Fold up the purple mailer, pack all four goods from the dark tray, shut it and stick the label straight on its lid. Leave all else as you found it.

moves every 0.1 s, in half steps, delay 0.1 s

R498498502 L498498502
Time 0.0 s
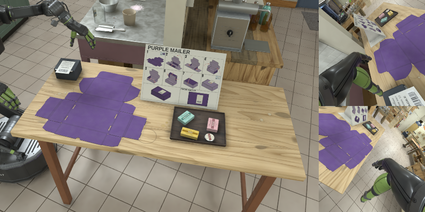C544 R346705460500600500600500491096t515488623i521606624m504606625r487607622l472604602e274708436 L405708577500600500400500509096t515512623i521394624m504394625r487393622l472396602e348688644

R498492502 L498492502
R498478502e502482500 L498478502e500482498
R498460502e502466500 L498462502e500466498
R498448502e504456500 L498450502e500456498
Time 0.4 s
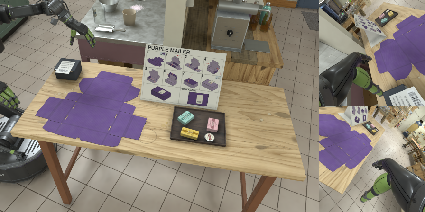C544 R346701460500600500600500491096t515488623i521606624m504606625r487607622l472604602e275705436 L405704577500600500400500509096t515512623i521394624m504394625r487393622l472396602e348685643

R498454504e504460500 L498456502e500460498
R498464502e500468500 L498464502e500468498
R498468502e498470500 L498468502e500470500
R498476502e492472501 L498476502e500472502
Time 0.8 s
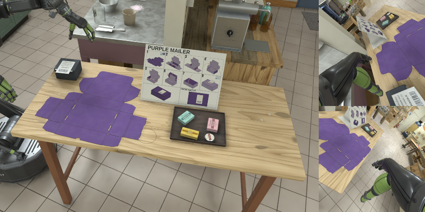C544 R346692460500600500600500491096t515488623i521606624m504606625r487607622l472604602e275696435 L405695577500600500400500509096t515512623i521394624m504394625r487393622l472396602e348677643

hold
hold
hold
hold
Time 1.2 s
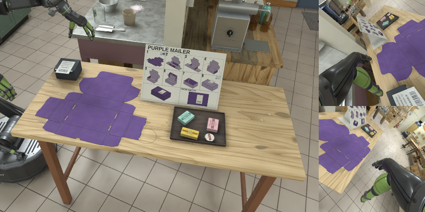C544 R347691460500600500600500491096t515488623i521606624m504606625r487607622l472604602e274695436 L405695577500600500400500509096t515512623i521394624m504394625r487393622l472396602e348675644

hold
B500499501
B499495503
B498489507
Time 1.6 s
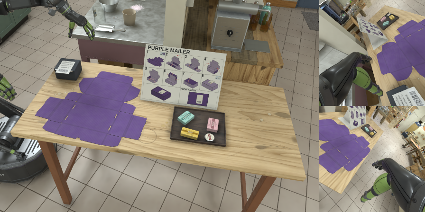C544 R347691460500600500600500491096t515488623i521606624m504606625r487607622l472604602e274695435 L405694577500600500400500508096t515512623i521394624m504394625r487393622l472396602e348675643

L496498498 B498483512
B497477516
B496472519
B496466522
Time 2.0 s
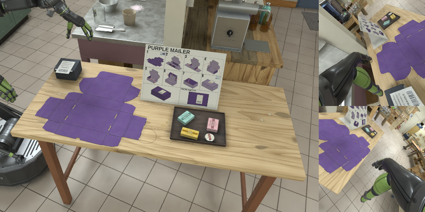C544 R349691455500600500600500496096t515488623i521606624m504606625r487607622l472604602e278695427 L402695574500600500400500504096t515512623i521394624m504394625r487393622l472396602e342675638

B496461525
B495457528
B494453532
B494449534
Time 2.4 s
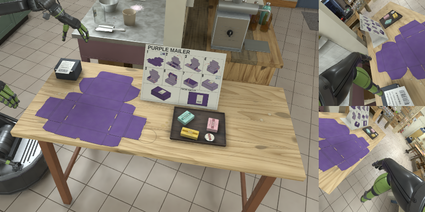C544 R355691445500600500600500504096t515488623i521606624m504606625r487607622l472604602e287695411 L397695568500600500400500496096t515512623i521394624m504394625r487393622l472396602e333675627

B494445537
B494442539
B493440540
B493438541
